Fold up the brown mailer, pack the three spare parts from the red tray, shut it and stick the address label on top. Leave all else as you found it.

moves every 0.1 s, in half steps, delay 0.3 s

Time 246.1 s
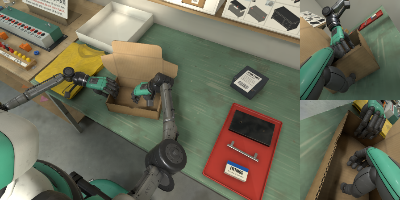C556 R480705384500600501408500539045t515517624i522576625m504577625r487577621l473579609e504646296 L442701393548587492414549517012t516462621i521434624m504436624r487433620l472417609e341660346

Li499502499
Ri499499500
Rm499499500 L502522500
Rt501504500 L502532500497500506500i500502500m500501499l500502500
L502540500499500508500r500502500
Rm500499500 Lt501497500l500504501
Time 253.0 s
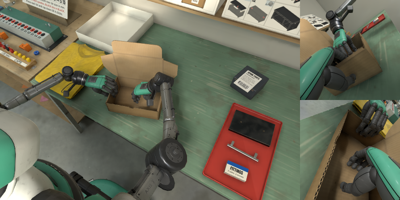C556 R480705384501600500408500539043t516518625i521576626m504576626r487577621l473579609e504645296 L441698393552585490417553516009t515461623i521438624m504436623r488434621l473425609e341659345

L504526501l500505500
Ri500505500 L506532501
Rt497499500 L506536501498498502500t504474488i499513497l500503500
L506538499
hold
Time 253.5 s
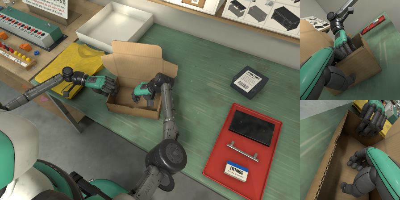C556 R480705384500600501408500539044t514518624i521577625m504577625r487577621l473579609e504645296 L441699393554583490418555517009t515460622i521437623m504436623r488435621l473424609e342661345

hold
Rt499499500
Rt499499501i501504501
L508536499
Rt500498501i502503501m501500500 L508538499496498499500
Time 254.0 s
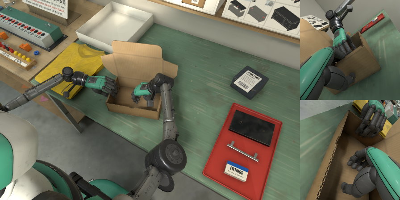C556 R480705384500600501408500539044t513518624i520577625m504576625r487577621l473579609e504645296 L441699393553585492417553517008t516458621i521435624m504436623r488435621l473422608e341660345

Rm501500500 L508542499495498503500
hold
Ri501503500m499500500
Rt501498500m499500500
hold
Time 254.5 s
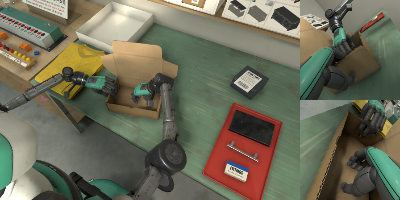C556 R480705384500600501408500539044t513518624i521577626m505577625r487577621l473579609e504645296 L441700393551586492416551517007t516457621i521435624m504435623r488434621l473421608e341660345

L510540498494500499500t502482492i500511497r500502500l500504501
Rt502498501i500502501 L510540498495500503500t501493497i500504499m500501500r500501500l500501500
L510540498497498506500t500501500i500499500m500499500r500499500l500499500
Rt503499501 L510538498495498505500t500502501m500499500
Ri500502500 Lt500503502i500499501m500498500r500498500l500499500
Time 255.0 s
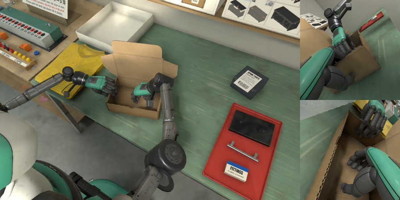C556 R480705384500600501408500539045t513517624i521577625m504576625r487577621l473579609e503645296 L441700393550586492415550518006t516456620i521435624m504435623r488434621l473420609e341659346

Lt500501500i500501500r500498500
Lm500499500r500499500
Rt503498500 Lm500502499
Lt501498500m500502500
Ri499500500 Li499504499m500502500
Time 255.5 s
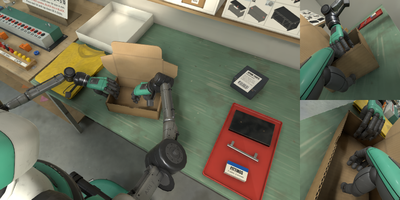C556 R480705384501600500408500538044t514518625i522578625m504576625r487577621l473579609e504645296 L442702393548587492414548517016t515462621i521430624m504433623r488431621l473417608e342660346

L504530499t501497500
Rt504498500 L504540499498502502500l499502501
L504540499t501496499i500505500
Ri499499500 L502540498t501495499l500503501
Rt504499501 Li500507500l500504501
Lt501494499i500508499l500505501
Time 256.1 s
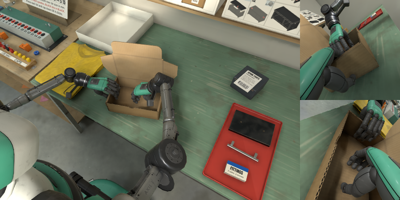C556 R480705384500600501408500538045t514517624i521577625m504576625r487577621l473579609e503645296 L442703393548587492414549517016t516463621i520429624m504435623r488431621l472416608e343660346

L502538498t501496499i500507499m500498500r500498500l500503501
L502528498495500503500t500509502i500501500m500493501r500494500l500501502
Rm501500500 L502518498t500515503i500498501m500492502r500493500
Rt505499500i499498500 L502506498495500503500t500518503i500496501r500496500l501503502
L500494500495500503500i500496501m500497501
L500486500t499509501i500496501l501504501
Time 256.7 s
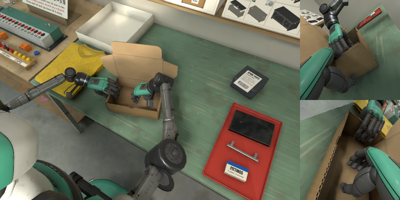C556 R480705384500600501408500538045t515517624i521577625m504576625r487577621l473579609e503645296 L442703393547588493414547518026t516470623i521428625m504429624r488426621l472413609e342660346

Rt503500501 L500480502498498502500i500499500m500499500l500503500
Rm499501501 L502476502t499500500i500501500l500501500
Ri500499501 L502478502l500500499
L502488502l500500499
L502496502t500499500l500501499
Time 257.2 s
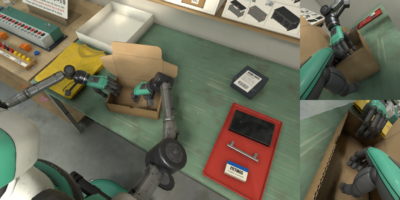C556 R480705384500600500408500538045t516517624i521576625m505576625r487577621l473579609e504645296 L442698393545589492412545517042t515482625i521424626m504426625r488425621l473418610e341658347

Rm500501500 Ll500503500
Rt502501500 Ll500504500
R505522497 L502502502
R501504494t501501500i500499500 L502490500499500504500
R499478494 L504474501501500508500t500502500i500499500m500498501r500498500l500499500e492478513
R501442496t499500500m500499500 L504460499502500512500t500507500i500493500m500492501r500492500l500493500e493468519
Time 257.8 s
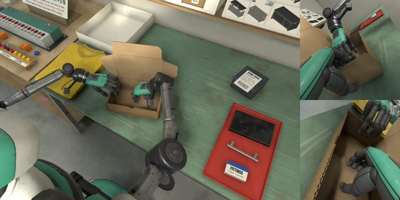C556 R480705384500600500408500538045t516517625i521576626m504577626r487577621l473579609e504645296 L442696393545589492412545516040t515481625i521425626m504426625r488425621l473422609e340657347

R505414497t498500500i500501500 L502452498503500517500t500510500i500491500m500490500r500490500l500491500
R509402495 L503444496505500519500
R509404495 L504444499505500521500
R509438497 L504462501
R504478501 L500488500499500504500
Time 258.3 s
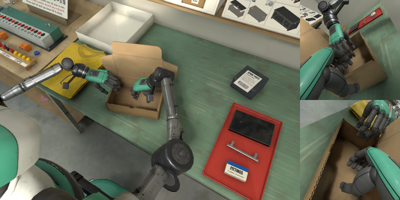C556 R481692383500600500408500539044t516517625i521576626m504576626r487577621l473579609e510641294 L442687393535594494408535517055t515488625i521418626m504418626r488417621l473415609e339649352

hold
hold
L500500500
hold
R500502498 L500498498
